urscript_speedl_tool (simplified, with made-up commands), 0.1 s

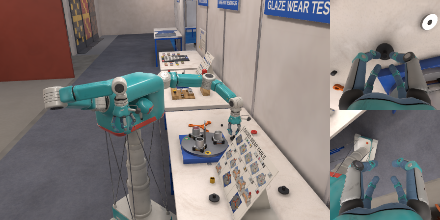R -218 564 1142, 0 100 1, -94 0 -33, 44, tips 0 -29 123, 29 0 123, 0 29 123, -29 0 123. L 423 840 1588, 0 100 2, 50 2 -87, 31, tips 0 22 123, 22 0 123, 0 -22 123, -22 0 123. Base. Camera 897, -2 38 92, 100 4 0

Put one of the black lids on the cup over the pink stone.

right: speedl(in_tool([0.000, 0.000, 0.000, 0.00, 0.00, 0.00]), a=5)
right: rq_move(165)
right: set_thumb([0.000, 0.000, 0.000])
right: set_index([0.000, 0.000, 0.000])
right: set_middle([0.000, 0.000, 0.000])
right: set_ring([0.000, 0.000, 0.000])
left: speedl(in_tool([0.005, 0.001, 0.060, 0.00, 0.00, 0.00]), a=5)
left: rq_move(192)
left: set_thumb([0.000, 0.000, 0.000])
left: set_index([0.000, 0.000, 0.000])
left: set_middle([0.000, 0.000, 0.000])
left: set_ring([0.000, 0.000, 0.000])
set_base([0.000, 0.000, 0.00])
